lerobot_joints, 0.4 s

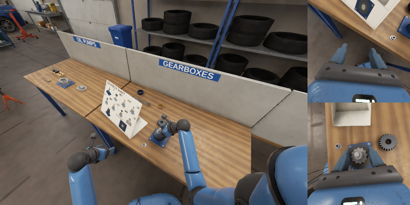R joints 2 0 115 29 -89 134, 512 -119 98, 40 48 -78, 77 -64 0, 58. L joints 11 -15 137 17 -91 154, 429 219 128, 54 -19 -82, -33 -94 0, 68. Torso joints 691. Base. Camera 110 -13 799, 69 -11 -71, -16 -99 0
{"right_j1.pos": 1.7, "right_j2.pos": 0.3, "right_j3.pos": 114.6, "right_j4.pos": 29.5, "right_j5.pos": -88.9, "right_j6.pos": 134.1, "right_grip.pos": 62, "left_j1.pos": 11.4, "left_j2.pos": -14.7, "left_j3.pos": 136.6, "left_j4.pos": 17.1, "left_j5.pos": -90.7, "left_j6.pos": 154.0, "left_grip.pos": 72, "t1.pos": 690.9, "forward.pos": 0.0, "left.pos": 0.0, "turn_left.pos": 0.0}

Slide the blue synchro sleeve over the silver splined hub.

{"right_j1.pos": 2.2, "right_j2.pos": 0.2, "right_j3.pos": 115.6, "right_j4.pos": 29.7, "right_j5.pos": -89.8, "right_j6.pos": 134.2, "right_grip.pos": 66, "left_j1.pos": 11.4, "left_j2.pos": -14.7, "left_j3.pos": 136.6, "left_j4.pos": 17.1, "left_j5.pos": -90.7, "left_j6.pos": 154.1, "left_grip.pos": 72, "t1.pos": 690.9, "forward.pos": -0.2, "left.pos": -0.1, "turn_left.pos": 0.0}
